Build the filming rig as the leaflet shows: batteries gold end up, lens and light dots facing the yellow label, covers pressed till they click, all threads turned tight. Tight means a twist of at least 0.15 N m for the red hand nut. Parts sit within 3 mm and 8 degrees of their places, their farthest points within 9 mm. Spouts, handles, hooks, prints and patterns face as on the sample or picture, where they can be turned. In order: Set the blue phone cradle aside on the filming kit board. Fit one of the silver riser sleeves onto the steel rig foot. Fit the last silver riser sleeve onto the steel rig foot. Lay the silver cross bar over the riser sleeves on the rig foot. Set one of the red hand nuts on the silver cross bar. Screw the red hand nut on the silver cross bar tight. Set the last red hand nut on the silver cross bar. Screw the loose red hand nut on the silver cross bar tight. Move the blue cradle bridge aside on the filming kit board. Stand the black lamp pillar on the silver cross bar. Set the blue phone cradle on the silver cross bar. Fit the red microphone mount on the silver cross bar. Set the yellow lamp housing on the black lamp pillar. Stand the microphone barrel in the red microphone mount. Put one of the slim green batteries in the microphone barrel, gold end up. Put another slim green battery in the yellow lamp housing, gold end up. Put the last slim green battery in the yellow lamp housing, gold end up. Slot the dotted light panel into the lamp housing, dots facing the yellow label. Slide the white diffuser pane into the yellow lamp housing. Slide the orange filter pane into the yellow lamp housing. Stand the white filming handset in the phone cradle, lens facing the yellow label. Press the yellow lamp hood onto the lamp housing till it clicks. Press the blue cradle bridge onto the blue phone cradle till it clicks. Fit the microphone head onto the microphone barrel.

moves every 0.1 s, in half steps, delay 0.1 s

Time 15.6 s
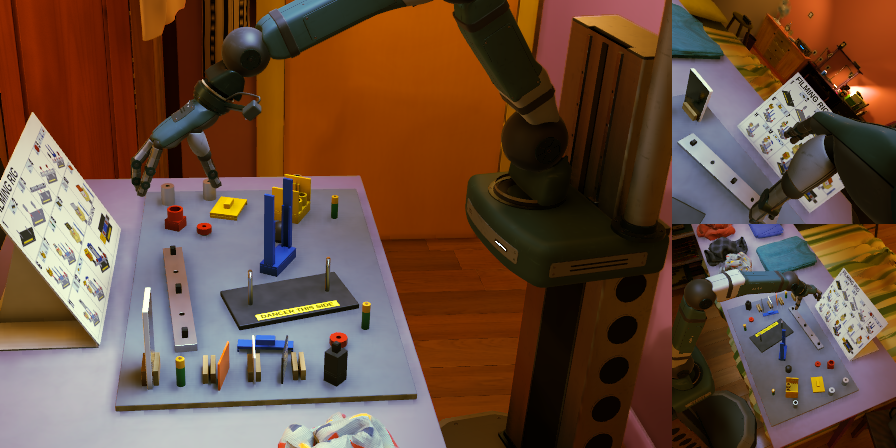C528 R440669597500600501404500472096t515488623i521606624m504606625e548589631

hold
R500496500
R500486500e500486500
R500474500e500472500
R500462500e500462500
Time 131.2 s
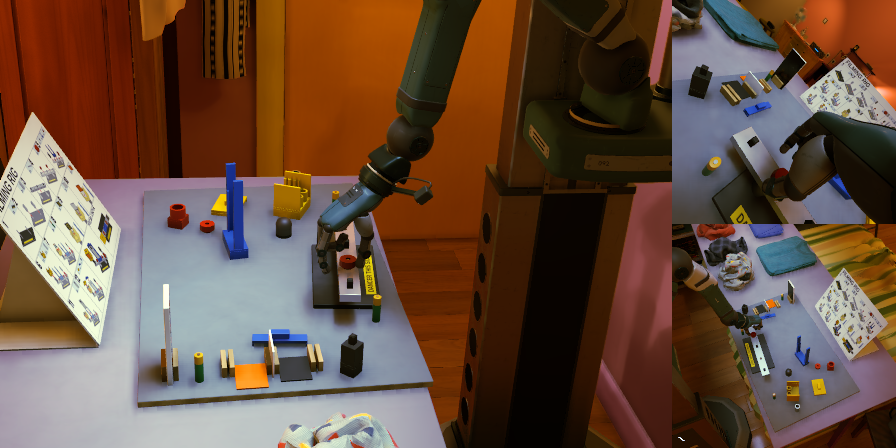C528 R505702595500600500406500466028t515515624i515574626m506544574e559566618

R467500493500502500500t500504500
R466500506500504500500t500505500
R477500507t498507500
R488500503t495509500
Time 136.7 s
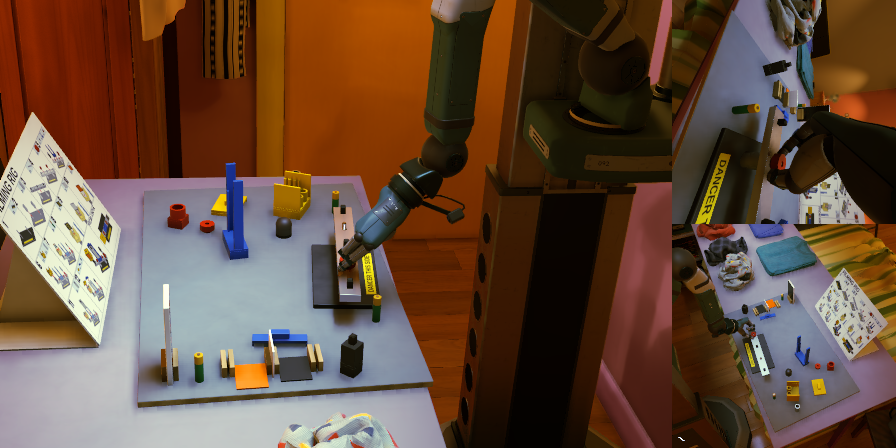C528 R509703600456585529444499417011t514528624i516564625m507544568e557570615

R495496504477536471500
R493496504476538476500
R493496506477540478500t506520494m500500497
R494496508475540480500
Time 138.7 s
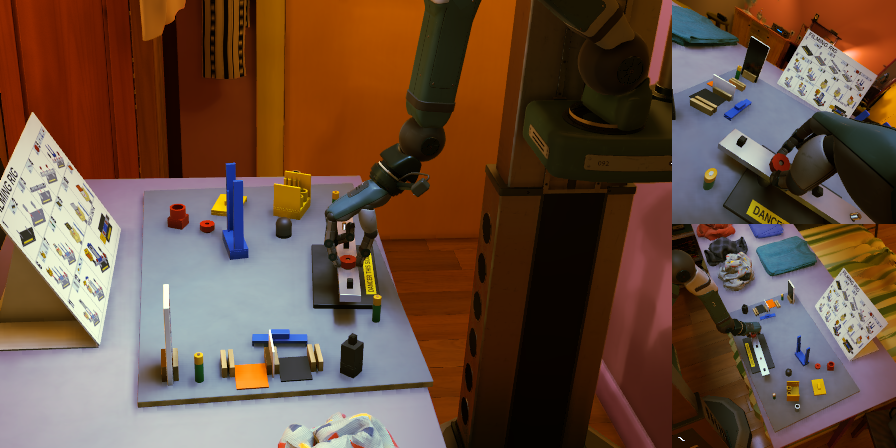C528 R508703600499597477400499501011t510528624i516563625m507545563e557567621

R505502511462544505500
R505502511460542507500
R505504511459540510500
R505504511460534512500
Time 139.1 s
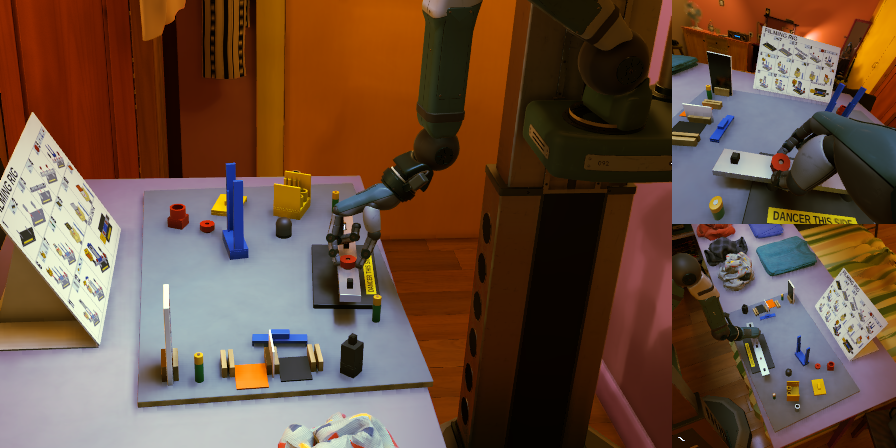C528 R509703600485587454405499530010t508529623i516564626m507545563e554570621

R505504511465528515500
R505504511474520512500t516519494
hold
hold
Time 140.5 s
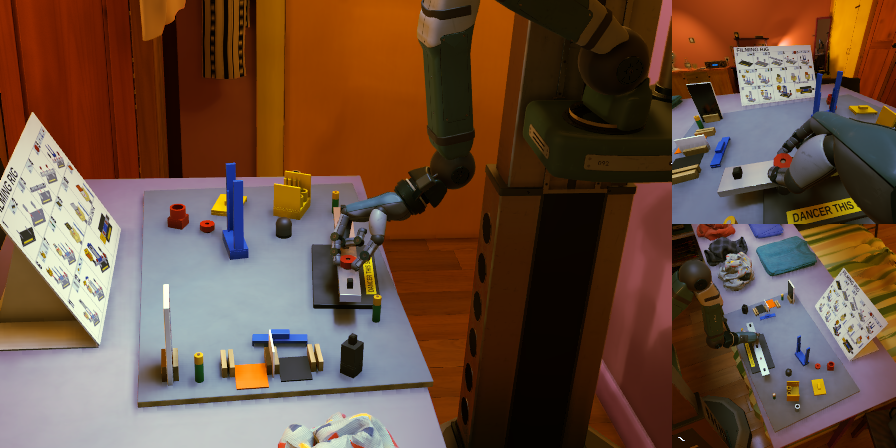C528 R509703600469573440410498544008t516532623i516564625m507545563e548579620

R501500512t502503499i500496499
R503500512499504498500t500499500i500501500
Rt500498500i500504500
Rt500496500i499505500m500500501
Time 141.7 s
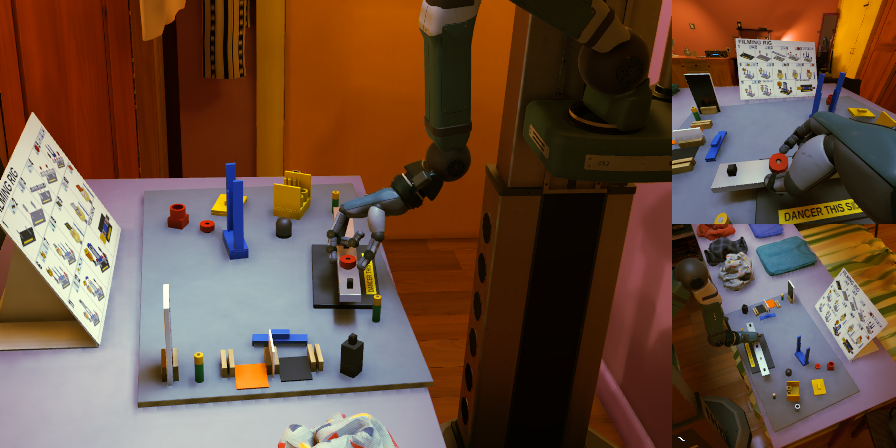C528 R509703601476580446408500540021t515522625i515572626m507543573e550576621

R496494495542462488500
R496494493541458490500
R496496493540456493500
R496498493539454497500
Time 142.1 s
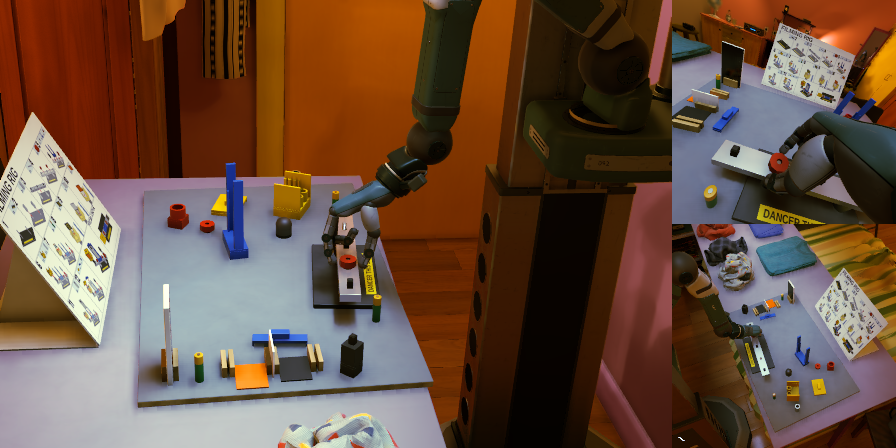C528 R508703601496595469401499512021t515522625i515572626m507543574e556568622

R498498494538452501500
R500498494535452504500
R502498491533452507500
R502500491532450509500
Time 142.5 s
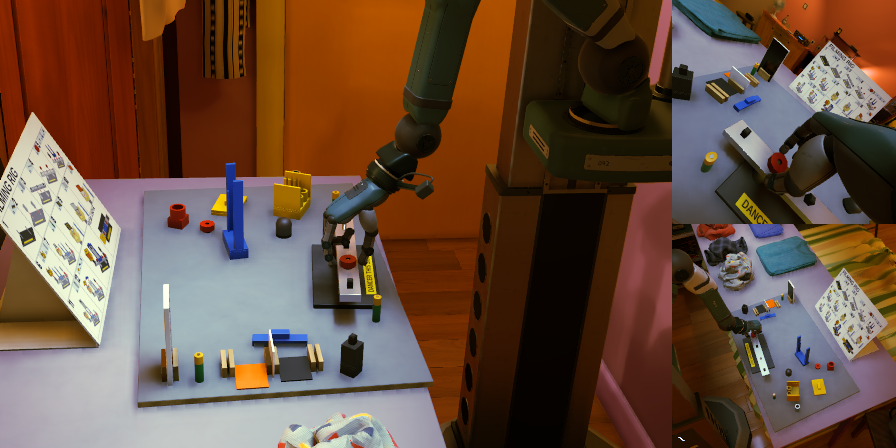C528 R508703601500600495403499477021t515522625i515572626m507543574e558566621

R502500493533450513500
R505500494530452516500
R505502496525460515500
R505502496520468513500
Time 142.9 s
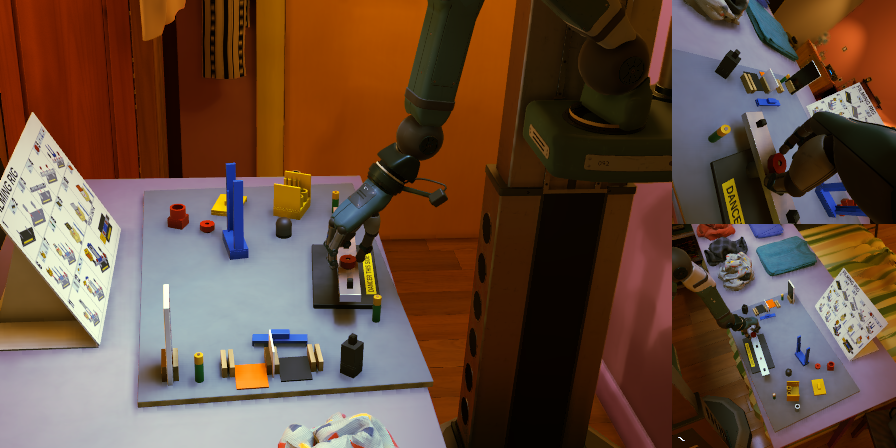C528 R508703600488598517417499444021t515522625i515572626m507543574e559566619

R503500497510482507500
R501500498503494503500
R500500500
hold
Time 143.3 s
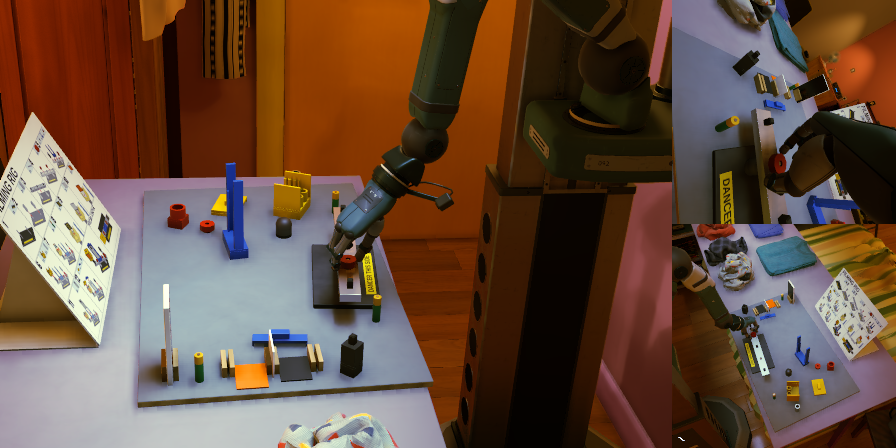C528 R509703600481596522424500435021t515522625i515572626m507543574e559566618

Rt500506500i500495500
hold
Rt500506500i500494500
Rt500501500i500494500
Ri500494500
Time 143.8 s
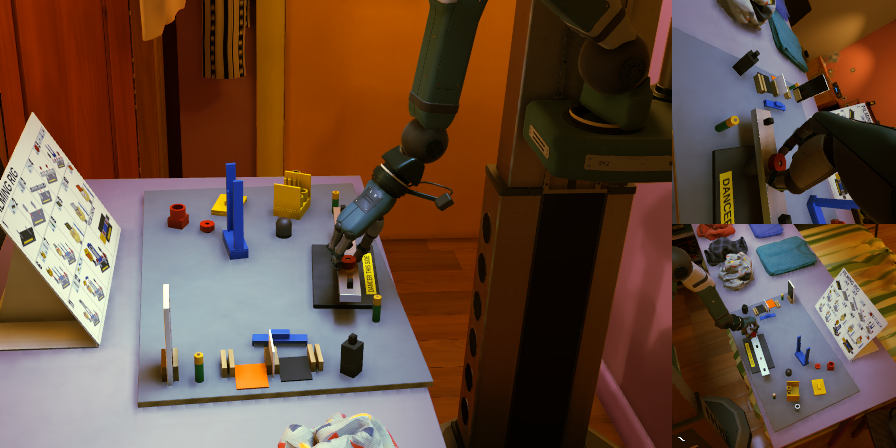C528 R509703600481596522424500435015t515526625i515568626m507543574e559566618

Rt500503499i500498499
Rt501511497i501492497m500500499
Rt501518495i502486495m500500497
Rt502522494i503481494
R498498501495508497500m500500497
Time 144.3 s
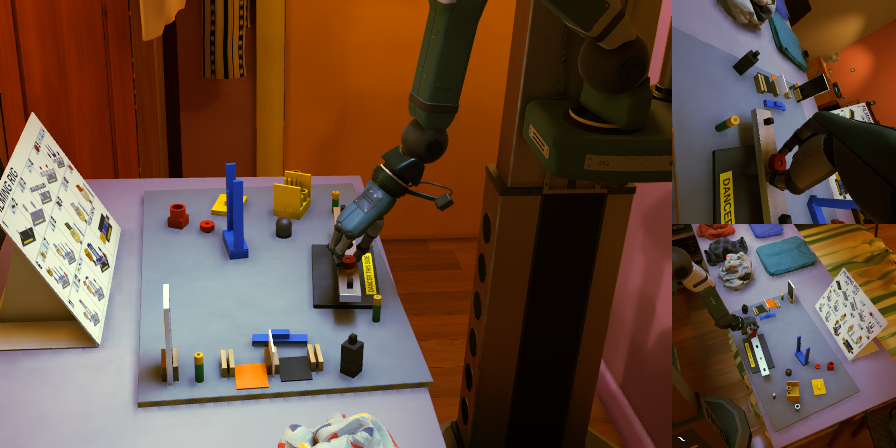C528 R509703600481596522424500435012t515528624i515565625m507544572e559566618

R498498501490518493500m500500497
R497498503484528488500m500500497
R495498504479536485500m500500497
R495498506475540486500
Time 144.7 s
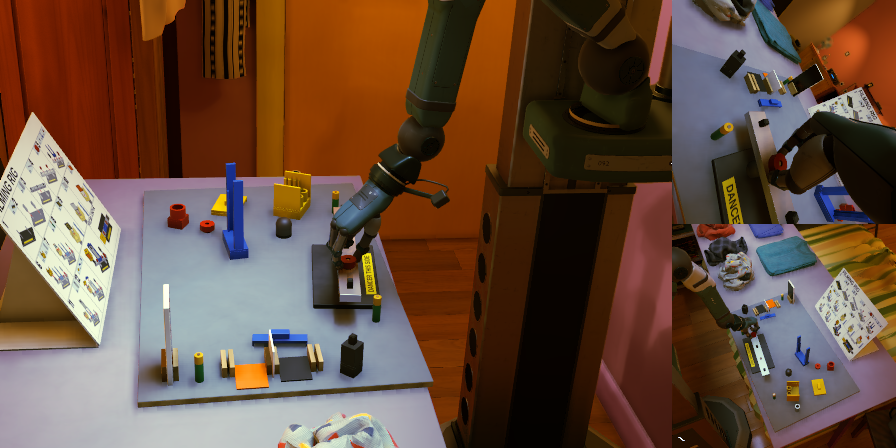C528 R509703600490598515415500447011t512528624i516564625m507544569e559566619

R496498507473542487500t508521494m500500497
R498500507472544489500
R498500507472544491500
R498500509471542494500t511521493m500500497
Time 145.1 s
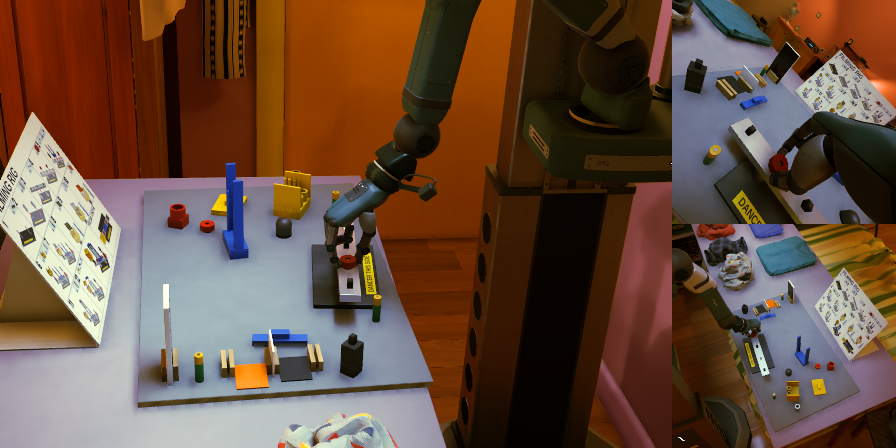C528 R508703600501600496403500476011t510528624i516564625m507544566e559566620

R500500508472540496500
R500500508475536499500t513521493i501484494m500501498
R500500508479528500500t515520494
R500500506487516500500
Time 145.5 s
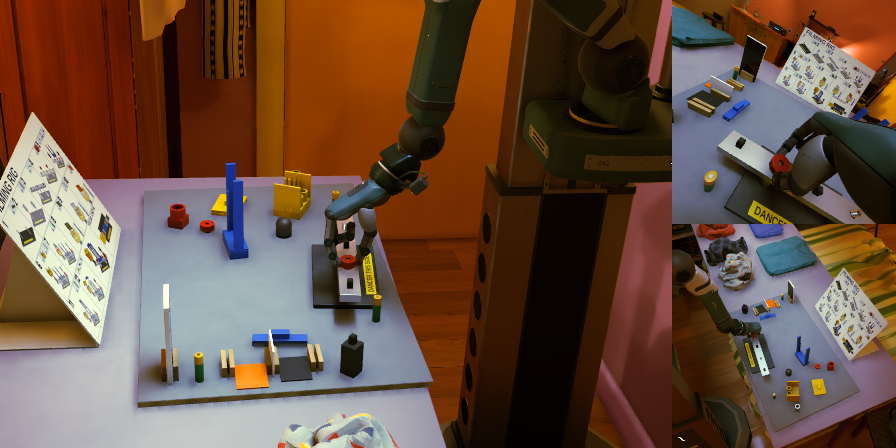C528 R508703600499597476400500503009t507529623i517563625m507544563e558567621

Rt518519494
hold
R500500506500502500500
Rt513515497i501488496
Rt505505500i500496499
Rt500499500i500501500
Rt500497500i500503500
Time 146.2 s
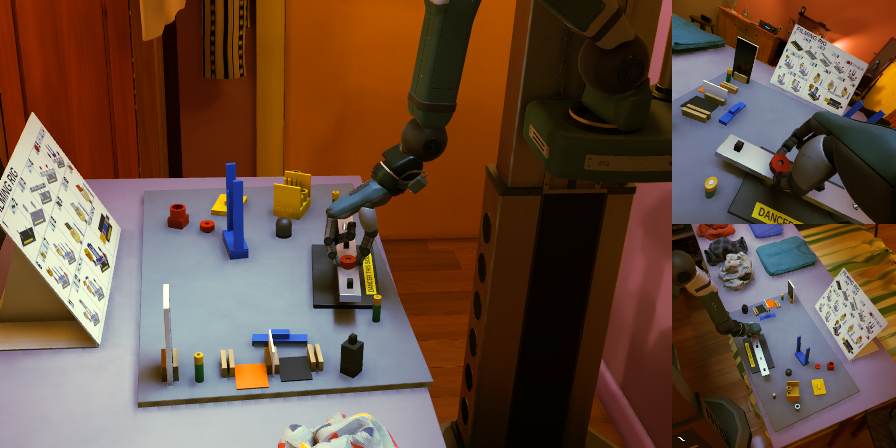C528 R508703600498596473400500507010t506529623i517564625m507545563e557567621

R499500504t501495500i500505500
Rt506493501i499507500m500499505
Rt507494501m500498507
Rt507497501m499499509
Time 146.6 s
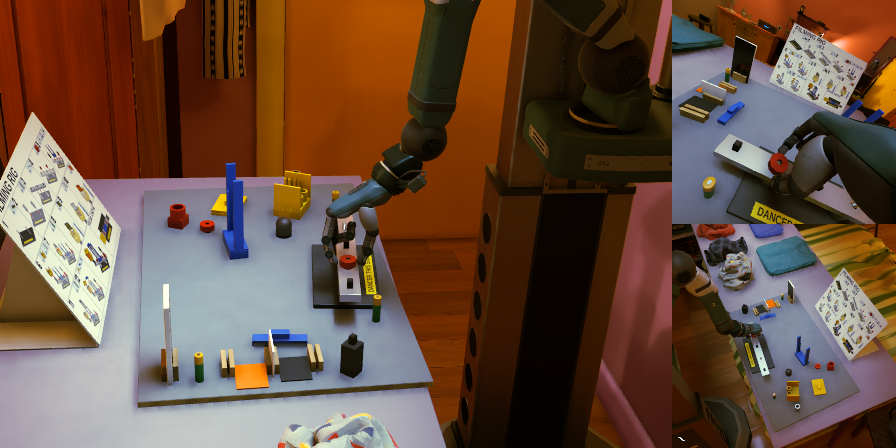C528 R508703601498596473400500508019t509523624i517570625m507544565e557567622

Ri499501500
Rt503500500m500501504
hold
Rt501500500m500500502
hold
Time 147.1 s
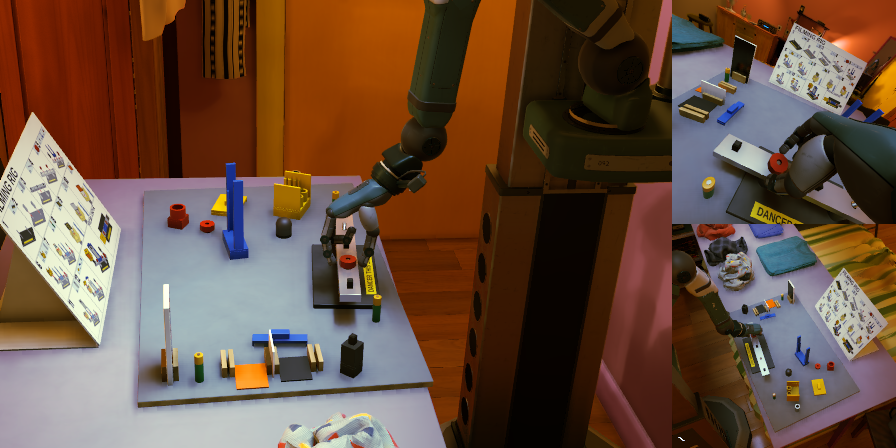C528 R508703601498596473400500508021t515522624i515572625m506543574e557567622

hold
R500482500
R500464500
R500456500
R502458499
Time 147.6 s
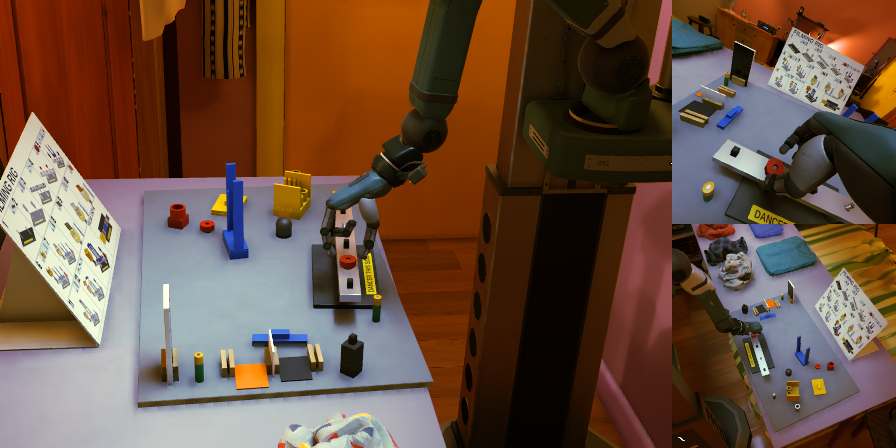C528 R508698601498596473400500508021t515521624i515572625m506543574e560564623

R500474500
hold
hold
R499500498
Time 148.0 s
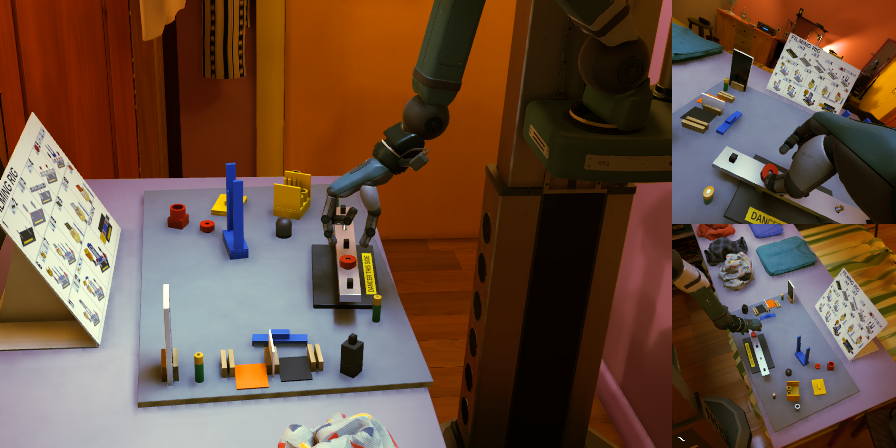C528 R508693601498596473400500508021t515521624i515572625m506543574e564560624

hold
hold
B496500500
B485500500
B469500500
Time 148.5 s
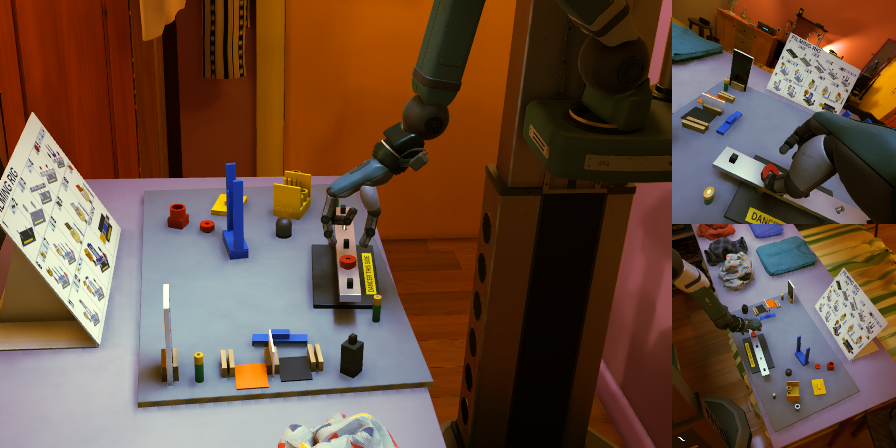C528 R508693601498596473400500508021t515521624i515572625m506543574e564560624

B456500500
B447500500
B445500500
B448500500
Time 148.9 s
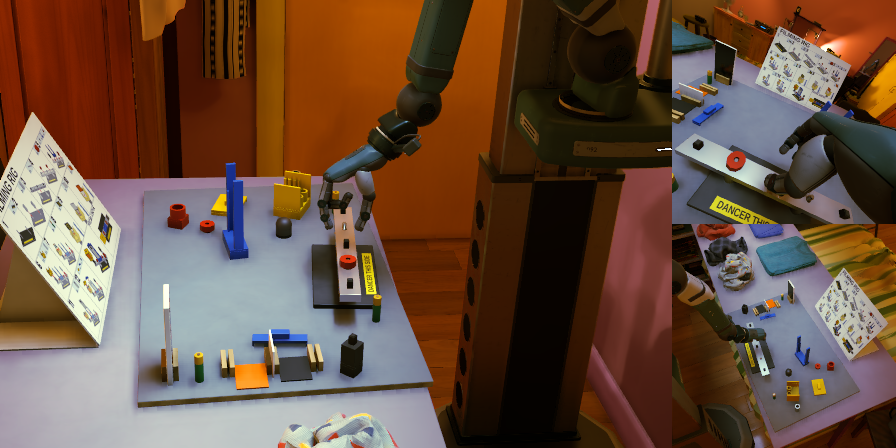C528 R506693618498596473400500508021t515521624i515572625m506543574e563560641

B456500500
B469500500
B485500500
hold
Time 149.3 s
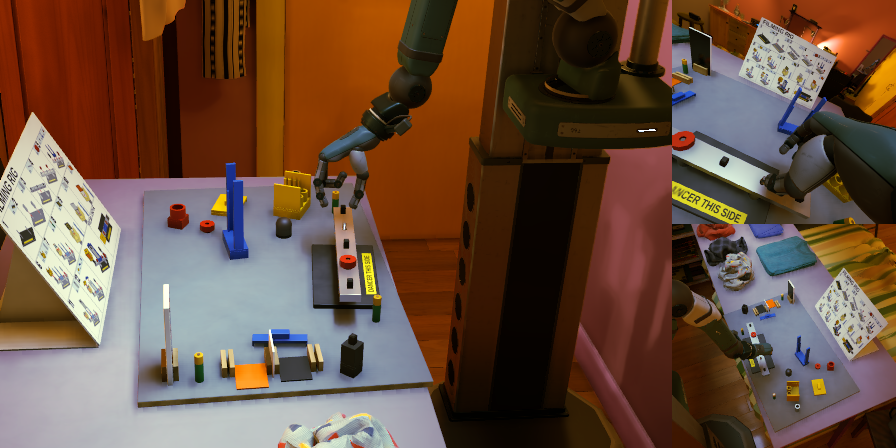C528 R504693638498596472400500508021t515521624i515572625m506543574e561560660

hold
hold
hold
hold
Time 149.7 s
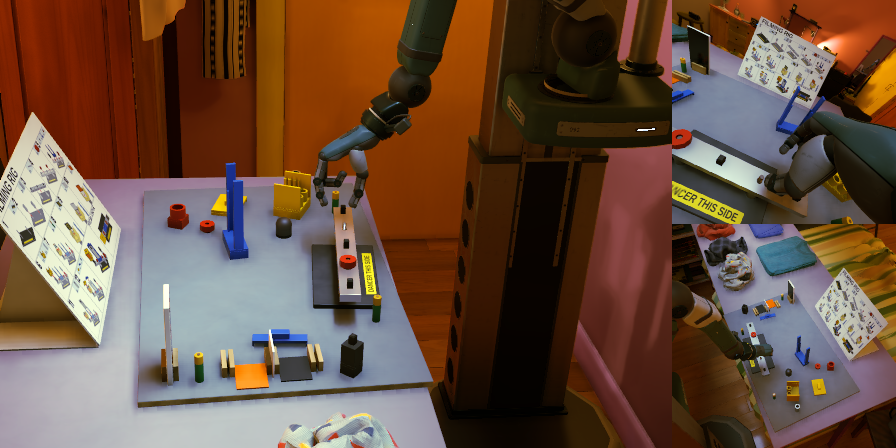C528 R504693638498596473400500508021t515521624i515572625m506543574e560560661

hold
R498484501t501497500i500503500
R494466502
R481450506502500501500t500497500
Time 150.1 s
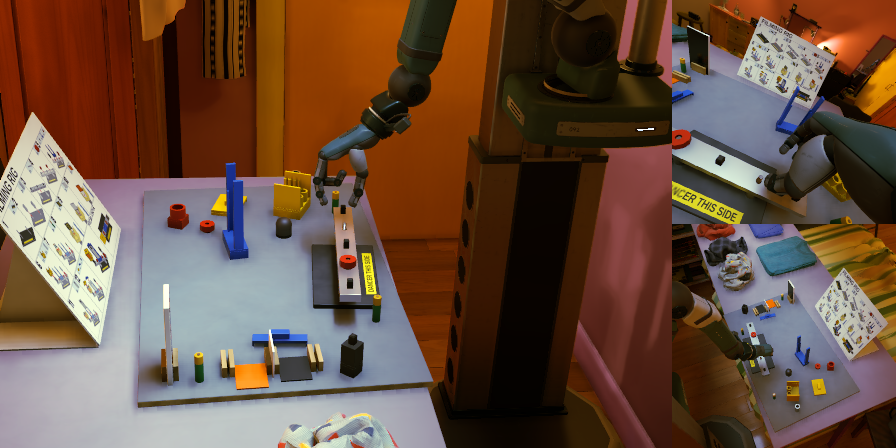C528 R504692638498596473400500508022t515521624i515573625m506543574e561559661

R462444511506498500500t500499500
R435454519508496500500
R416468525511496501500
R404476528513496500500
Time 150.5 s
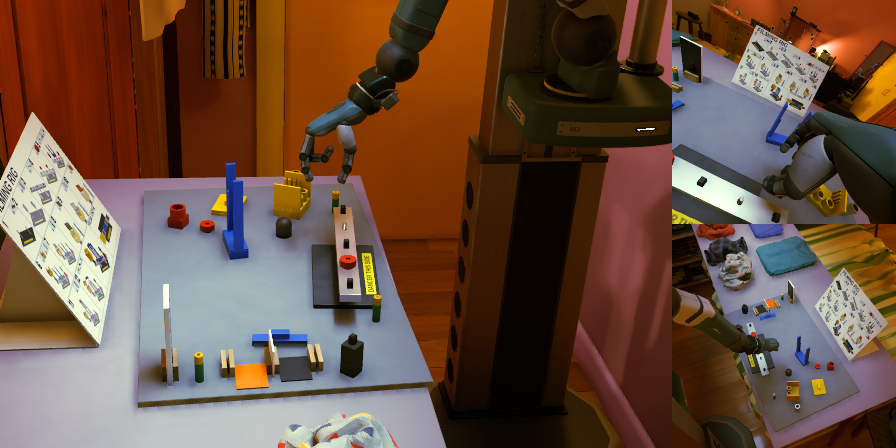C528 R496682640498597476400500506026t515519624i515575625m506543574e567554664

R403480531513494500500
R403480531513492500500
R403480531513492500500
R401480531513492500500
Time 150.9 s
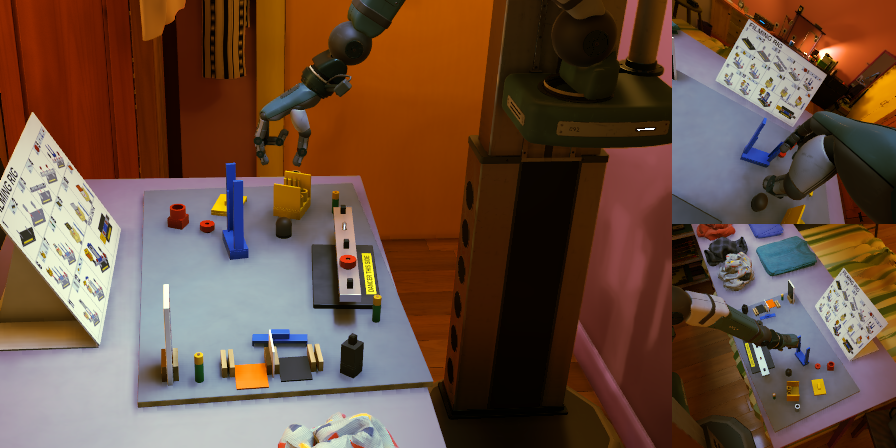C528 R476677647499599486400499502026t515519624i515575625m506543574e561559667

R403484531513492500500
R405496530513492500500
R408516529511490501500
R426548524509492502500
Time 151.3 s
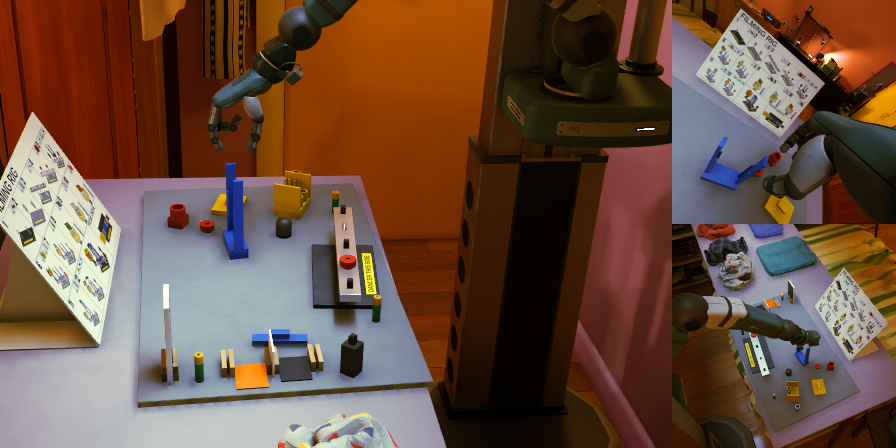C528 R455674653501600495400500496026t515519624i515575625m506543574e551567669

R451576517507494502500
R476592509
R493596504
R500590500
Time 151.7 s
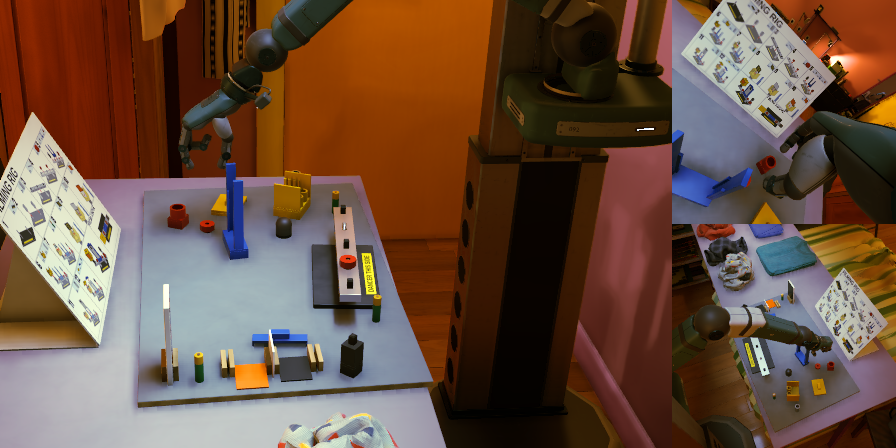C528 R443688657501600500400501491026t515519624i515575625m506543574e540581669

R500580500
R500564500
R502552501
R502538499
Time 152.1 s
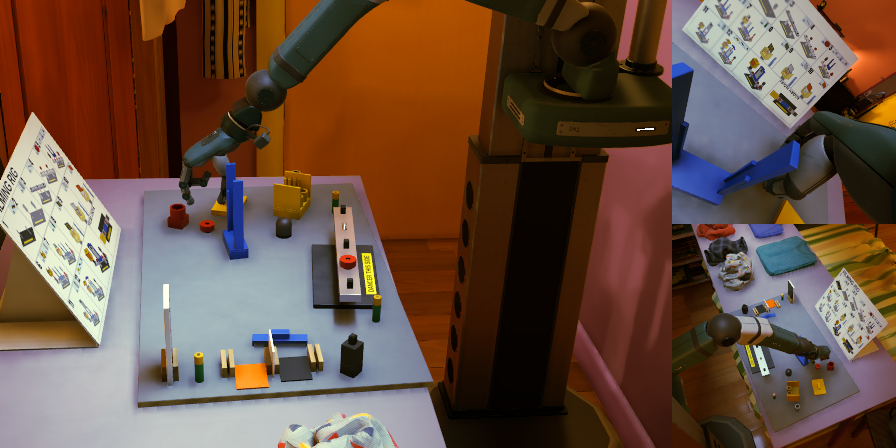C528 R443706657500600500400500491026t515519624i515575625m506543574e535592669

R500526500
R500514500
hold
hold
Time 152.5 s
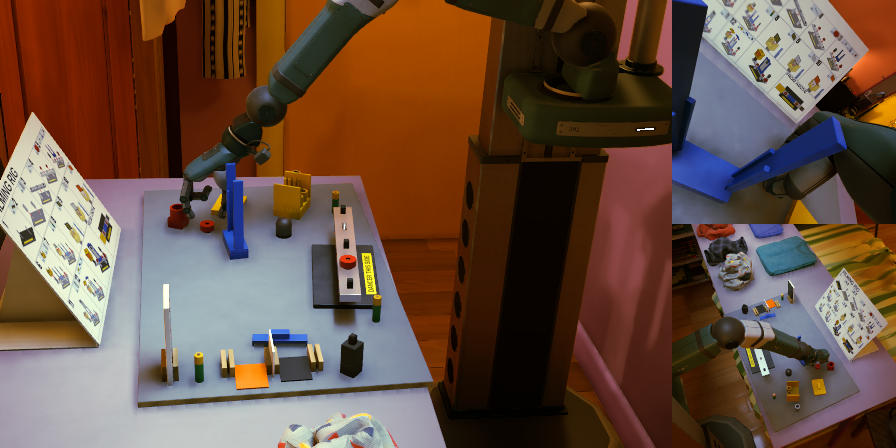C528 R443712657500600500400500491026t515519624i515575625m506543574e533597669

hold
hold
R500512500
R502526501
R502530501
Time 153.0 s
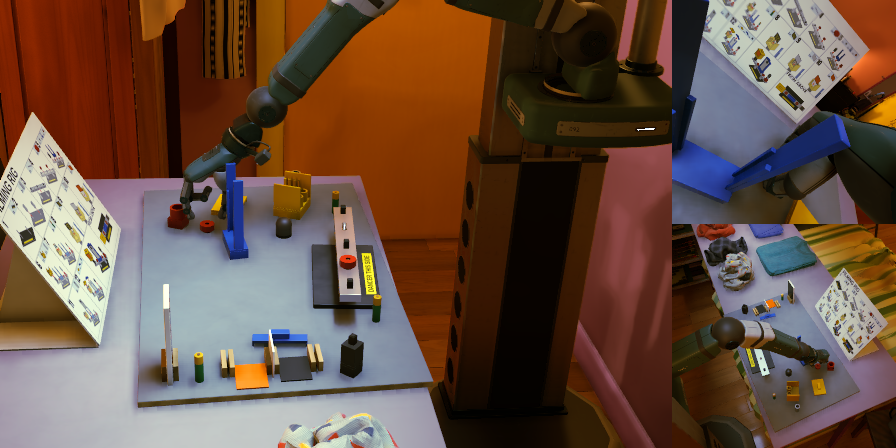C528 R443713657500600500400500491026t515519624i515575625m506543574e533597669

R500522500
R500512500
hold
R500500500
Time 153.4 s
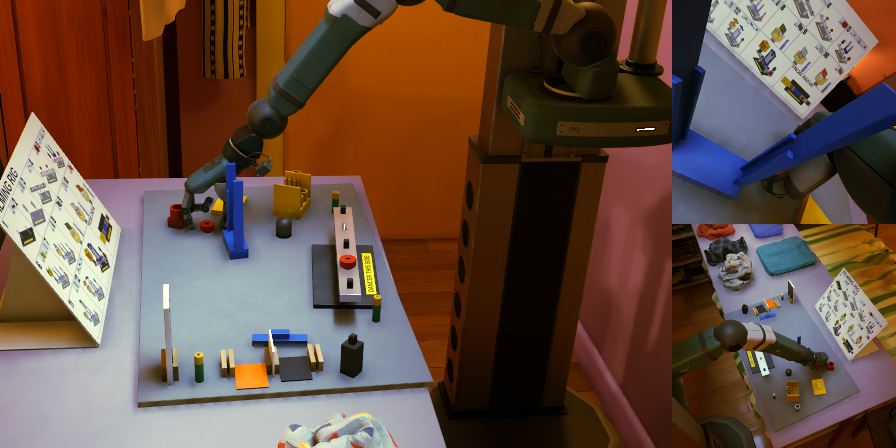C528 R443718657500600500400500491026t515519624i515575625m506543574e532601669

hold
Rt500505500i500495500
hold
Ri500495500
Rt500504500i500495500
Ri500495500
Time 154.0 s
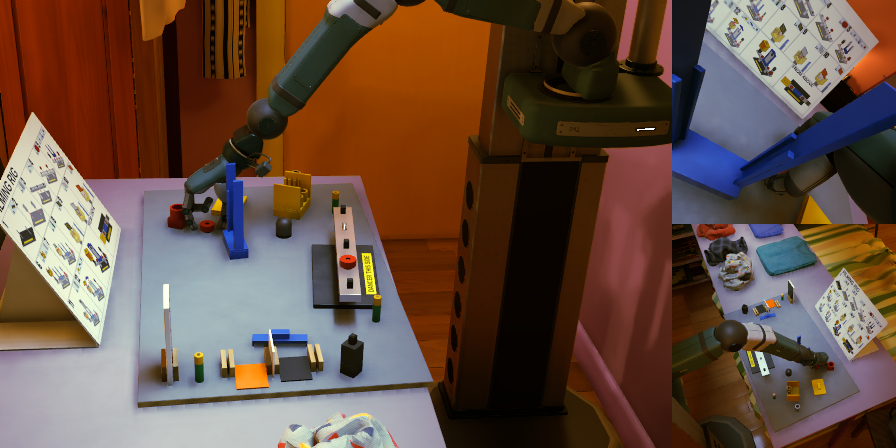C528 R443718657500600500400500491019t515523624i516571625m506543574e532601669

Rt500503500i500495500
Rt500503500i500495500
Rt500501500i500497500
Rt500503499i500496498m500500499
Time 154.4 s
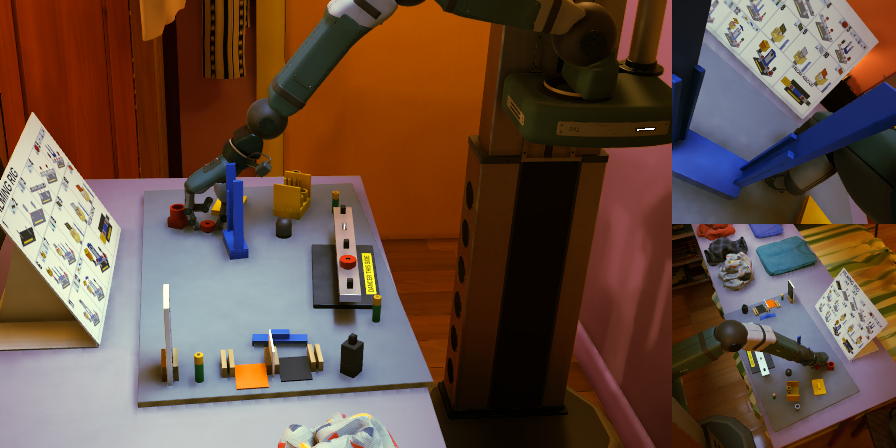C528 R443718657500600500400500491015t516525624i516566626m506543574e532601669

Rt500508498i501492497m500500497
Rt500512497i501489497
Rm500500497
Rm500500497
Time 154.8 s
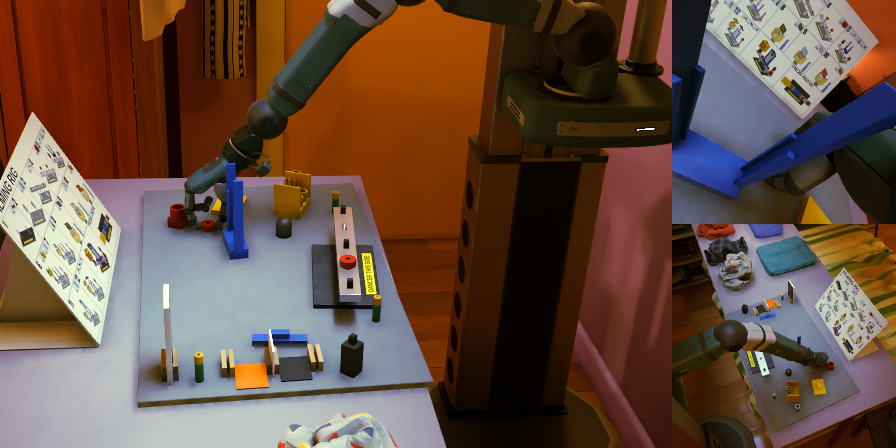C528 R443718657500600500400500491013t515526624i516565625m506543572e532601669

Rt501511498i501489497m500500497
Rm500500497
R500496500m500500497
R500482500
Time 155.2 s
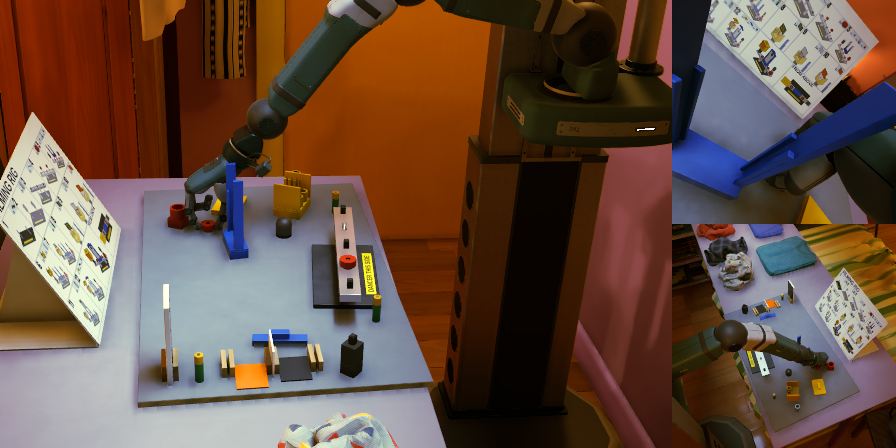C528 R443718657500600500400500491012t515527624i515564625m506543569e532601669

R500464500t501511497m500500497
R500440500
R500424500m500500497
R500408500
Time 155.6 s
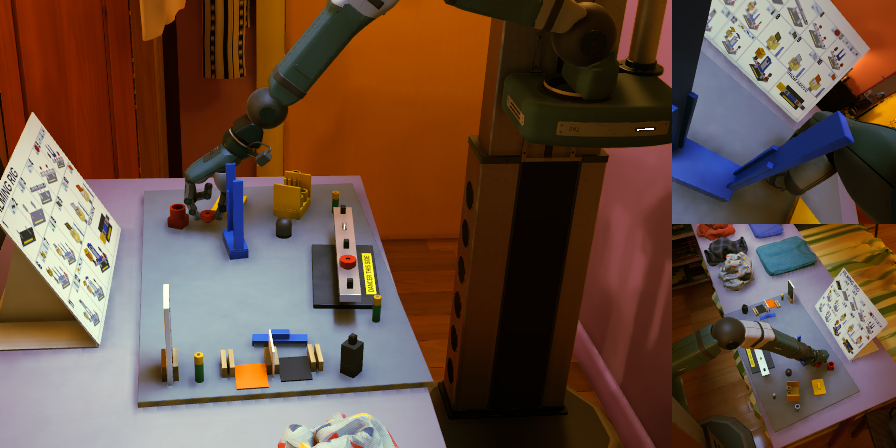C528 R443710657500600500400500491012t515527624i515565625m506544565e533595669

R500396500
R500392500m500501499
R502394499
R510394497t501512497i502489497
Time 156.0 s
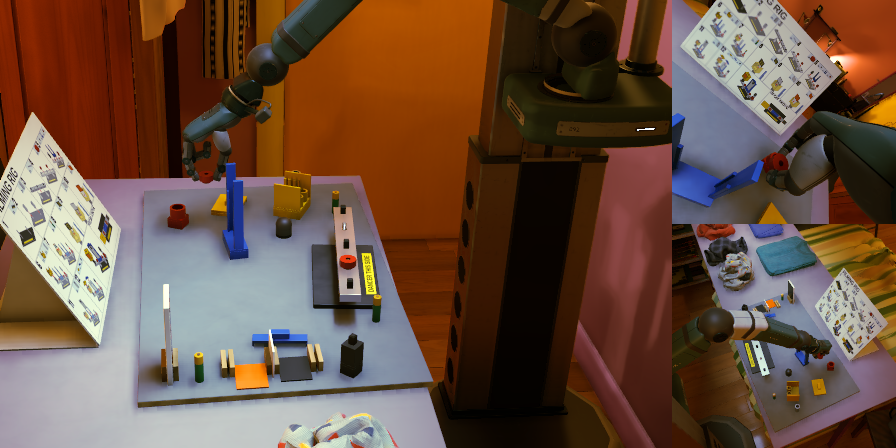C528 R443689657500600500400500491012t515527624i515565625m506544563e540582669

R523402493
R553436482499496498500
R579476471499494498500i502488497m500501500
R590512465500492500500
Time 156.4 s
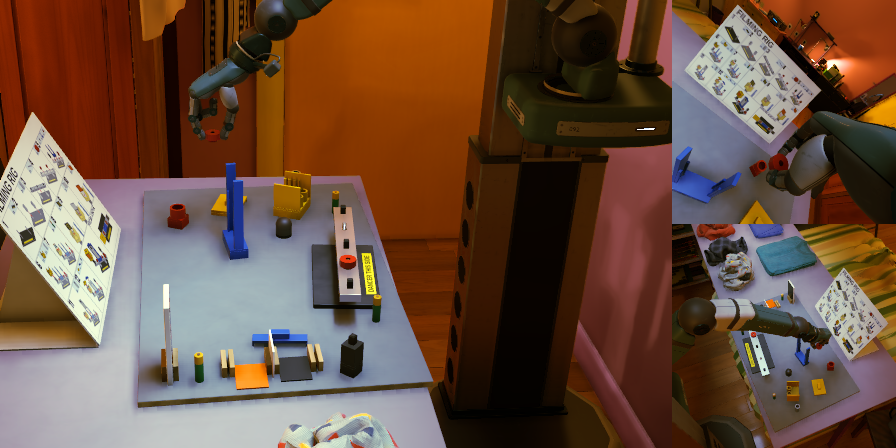C528 R449670656500600500400500490013t515527624i515565625m506544563e550568669

R592534467500490500500
R592544467501490498500t501510498i501490497
R592546465499490498500t500506499i500494498
R592546465499490498500t500505499i500496499
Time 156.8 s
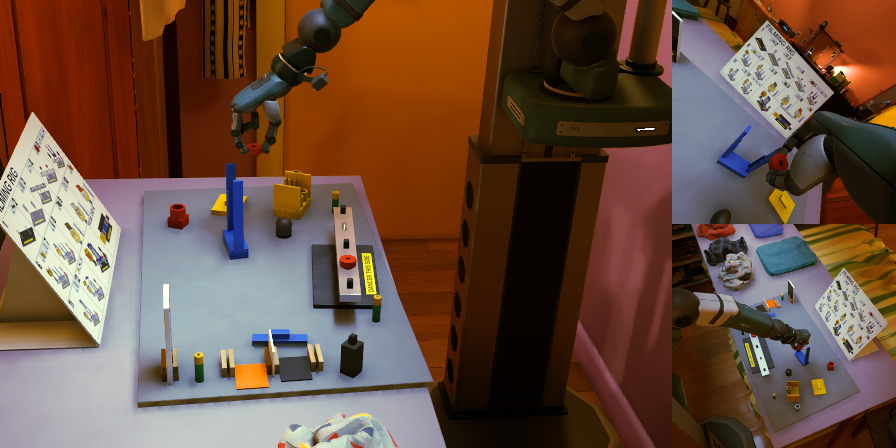C528 R468675649500600500401500484013t515527624i516564625m506545563e558561667

R592546467499490498500t501505499m500499501
R592546467499490498500m500499502
R588544466500488500500
R580540468500488500500
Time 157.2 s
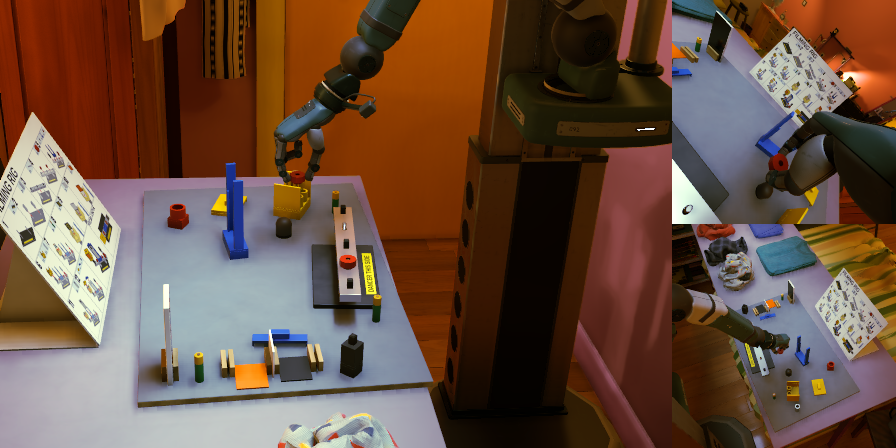C528 R488685642500600500403500477014t515526624i515565625m506545564e561559663

R571536473499490498500
R560530476499492498500
R546524480500492500500
R530522487
